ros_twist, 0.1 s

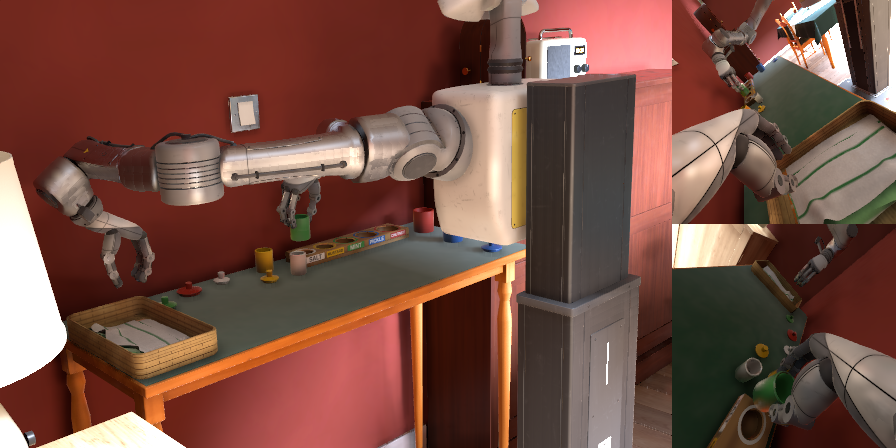R 652 41 123, 18 0 -98, -1 100 0, 43, tips 14 20 134, 26 78 135, 7 80 135, -12 47 60. L 538 571 127, 0 0 -100, 0 100 0, 31, tips 15 -27 134, 25 -75 135, 6 -75 135, -11 -76 132. Base. Camera -878 1259 596, 73 -64 -24, -67 -74 -4

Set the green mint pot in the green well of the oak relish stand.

right_twist: {linear: {x: 0.032, y: -0.201, z: -0.015}, angular: {x: 0.00, y: 0.00, z: 0.00}}
right_gripper: {position: 0.028}
right_thumb: {thumb_x: 0.000, thumb_y: 0.000, thumb_z: 0.000}
right_index: {index_x: 0.000, index_y: 0.000, index_z: 0.000}
right_middle: {middle_x: 0.000, middle_y: 0.000, middle_z: 0.000}
right_ring: {ring_x: 0.000, ring_y: 0.000, ring_z: 0.000}
left_twist: {linear: {x: 0.000, y: 0.000, z: 0.000}, angular: {x: 0.00, y: 0.00, z: 0.00}}
left_gripper: {position: 0.032}
left_thumb: {thumb_x: 0.000, thumb_y: 0.000, thumb_z: 0.000}
left_index: {index_x: 0.000, index_y: 0.000, index_z: 0.000}
left_middle: {middle_x: 0.000, middle_y: 0.000, middle_z: 0.000}
left_ring: {ring_x: 0.000, ring_y: 0.000, ring_z: 0.000}
cmd_vel: {linear: {x: 0.000, y: 0.000}, angular: {z: 0.00}}
